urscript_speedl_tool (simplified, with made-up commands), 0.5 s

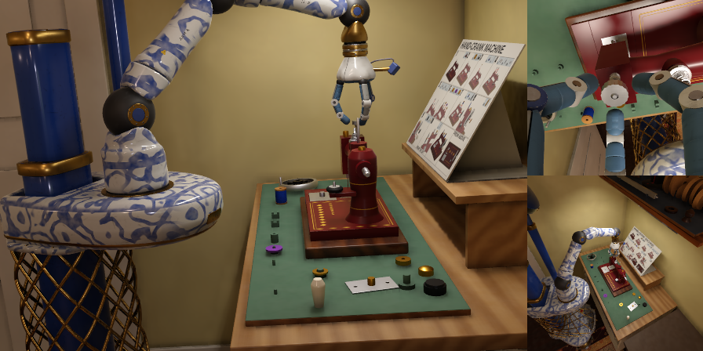R 212 232 1519, 0 100 0, -69 0 -72, 35, tips 0 -26 146, 22 13 147, -22 13 147. Base. Camera 482, -2 23 97, 100 7 0

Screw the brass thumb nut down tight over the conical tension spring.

speedl(in_tool([0.114, 0.103, -0.096, 0.00, 0.00, -1.05]), a=5)
rq_move(182)
set_thumb([0.000, 0.000, 0.000])
set_index([0.000, 0.000, 0.000])
set_middle([0.000, 0.000, 0.000])
set_base([0.000, 0.000, 0.000])
